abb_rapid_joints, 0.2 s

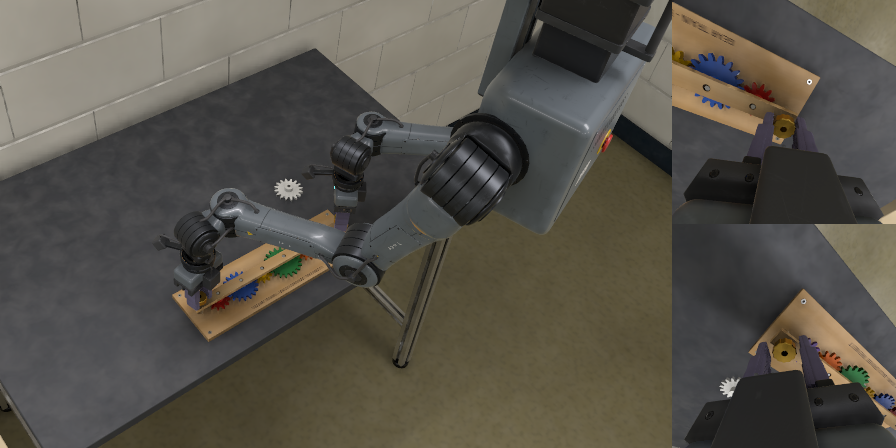R joints 7 0 -25 83 -66 -87 -124, 368 -40 903, 0 -1 -100, -56 83 -1, 41. L joints 19 -5 11 68 64 -81 105, 481 333 903, -1 0 -100, 5 100 0, 29. Torso joints 642. Base. Camera -182 1101 2342, 29 -59 -76, -83 -55 11
T_ROB_R: MoveAbsJ [7.0,-0.1,-24.7,82.6,-65.8,-87.3,-123.7], vmax, fine, tool0;
T_ROB_R: g_MoveTo 40.7;
T_ROB_L: MoveAbsJ [19.3,-4.8,11.0,67.5,64.0,-81.2,104.8], vmax, fine, tool0;
T_ROB_L: g_MoveTo 28.7;
Set_torso [641.6];
Set_base [0.0,0.0,0.0];

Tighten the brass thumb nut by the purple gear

T_ROB_R: MoveAbsJ [7.0,-0.1,-24.8,82.6,-65.8,-87.3,-123.7], vmax, fine, tool0;
T_ROB_R: g_MoveTo 0.7;
T_ROB_L: MoveAbsJ [19.4,-4.9,11.4,67.4,63.7,-81.1,104.8], vmax, fine, tool0;
T_ROB_L: g_MoveTo 0.5;
